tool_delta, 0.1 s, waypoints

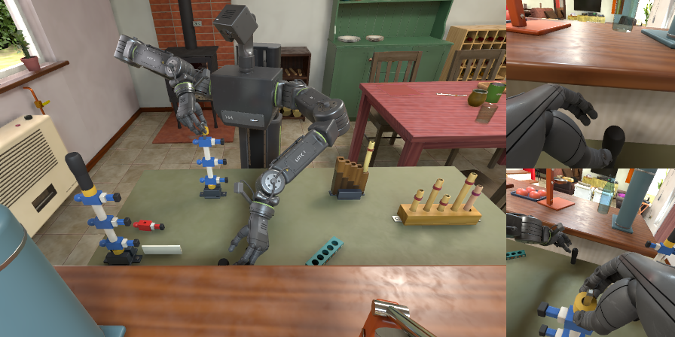R -165 372 747, 44 89 -10, -18 -2 -98, 19, tips 13 21 105, 21 52 106, 5 54 105, -9 36 47, -19 35 43. L -58 551 407, -65 72 -23, -34 0 94, 40, tips 13 -13 105, 20 -66 105, 6 -65 106, -8 -34 56, -18 -33 50. Base. Camera 643, -1 58 82, 100 3 0

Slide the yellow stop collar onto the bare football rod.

R494499512500500500485t501507499i499496499m500497499r500499500l500500500 L503500526500500500496t500497500i500503500m500503500r500500499l500500498 B500500500
